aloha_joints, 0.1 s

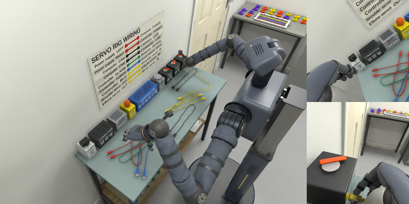R joints 89 44 -123 83 -135 78 -15, 627 -426 45, 48 -11 -87, -12 -99 6, 0, tips 13 37 123, 16 58 124, 7 45 63, -10 43 56, -22 42 51. L joints -9 68 56 118 81 -104 10, 363 489 322, 0 0 -100, -100 0 0, 96, tips 15 12 123, 21 -106 124, 4 -106 125, -13 -107 122, -28 -104 102. Torso joints 705. Base. Camera -2 913 1172, 39 -56 -73, -82 -57 0
[-0.159, 1.192, 0.985, 2.067, 1.406, -1.817, 0.177, 1.00, 0.015, 0.012, 0.123, 0.021, -0.106, 0.124, 0.004, -0.106, 0.125, -0.013, -0.107, 0.122, -0.028, -0.104, 0.102, 1.550, 0.773, -2.143, 1.451, -2.356, 1.355, -0.270, 0.00, 0.013, 0.037, 0.123, 0.016, 0.058, 0.124, 0.007, 0.045, 0.063, -0.010, 0.043, 0.056, -0.022, 0.042, 0.051, 0.705, 0.000, 0.000, 0.000]

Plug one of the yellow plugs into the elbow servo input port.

[-0.159, 1.200, 0.973, 2.061, 1.405, -1.807, 0.180, 1.00, 0.015, 0.012, 0.123, 0.021, -0.106, 0.124, 0.004, -0.106, 0.125, -0.013, -0.107, 0.122, -0.028, -0.104, 0.102, 1.540, 0.753, -2.137, 1.407, -2.351, 1.333, -0.285, 0.00, 0.020, 0.061, 0.112, 0.021, 0.033, 0.112, 0.006, 0.045, 0.063, -0.011, 0.043, 0.056, -0.021, 0.042, 0.051, 0.705, 0.000, 0.000, 0.000]
